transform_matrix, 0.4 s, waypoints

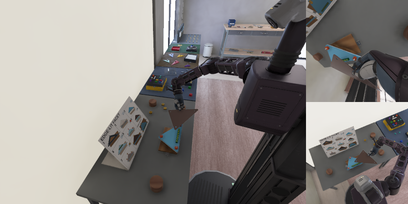R 392 -138 889, -52 86 0, -1 0 -100, 0, tips 12 36 104, 20 44 105, 5 45 104, -9 36 47, -18 35 43. Base. Camera 208 604 1501, 36 -72 -59, -90 -43 -3
matrix: 0.857 -0.005 -0.515 0.392 0.515 0.002 0.857 -0.138 -0.004 -1.000 0.004 0.889; gripper: 0.000; thumb: 0.012 0.036 0.104; index: 0.020 0.044 0.105; middle: 0.005 0.045 0.104; ring: -0.009 0.036 0.047; little: -0.018 0.035 0.043
base: 0.000 0.000 0.000

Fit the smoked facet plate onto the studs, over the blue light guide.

matrix: 0.812 -0.008 -0.584 0.386 0.584 0.006 0.812 -0.134 -0.003 -1.000 0.010 0.889; thumb: 0.016 0.073 0.078; index: 0.015 0.027 0.095; middle: 0.003 0.026 0.092; ring: -0.009 0.035 0.047; little: -0.018 0.034 0.044
